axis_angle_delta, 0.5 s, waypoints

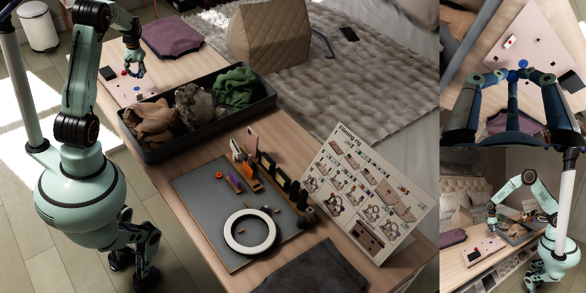R 446 228 946, 1 1 -100, 7 100 1, 16, tips 0 -17 146, 14 8 146, -14 8 146. Base. Camera -498 -999 2098, 53 42 -74, 62 -78 -1

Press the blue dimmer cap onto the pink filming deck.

position: 0.6 4.1 -7.1; rotation: 0.18 -0.15 0.97 2.2; gripper: 0.2; thumb: 0.0 1.6 -0.8; index: -1.9 -1.1 -1.2; middle: 1.9 -1.2 -1.1
